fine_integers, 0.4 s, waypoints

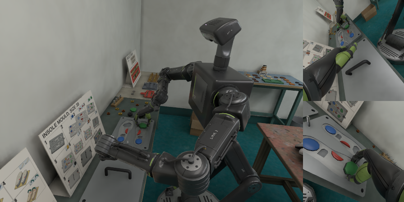R 347 -216 37, -1 0 -100, 98 -21 -1, 45, tips 15 15 124, 24 75 125, 7 75 126, -10 41 62, -21 40 56. L 464 183 82, 0 -1 -100, 21 98 -1, 0, tips 65 -95 79, 23 -80 105, 5 -84 111, -13 -78 106, -31 -68 91. Base. Camera 417 799 699, -10 -89 -44, -99 9 5
34675,-21615,3706,-24394,-19768,126,4500,1473,1546,12418,2399,7548,12548,667,7545,12554,-950,4052,6205,-2132,4015,5586,46431,18268,8237,3344,31212,-102,0,6451,-9533,7937,2311,-8050,10484,450,-8388,11115,-1339,-7844,10582,-3146,-6847,9118,0,0,0

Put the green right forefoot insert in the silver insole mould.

34669,-21554,3447,-24447,-19687,137,3026,1486,1993,12373,2326,7371,12486,661,7387,12456,-957,4054,6196,-2109,4020,5576,46429,18313,8231,3281,31256,36,0,6510,-9618,7928,2308,-7992,10453,437,-8460,11061,-1340,-7831,10578,-3151,-6896,9085,-28,4,-8
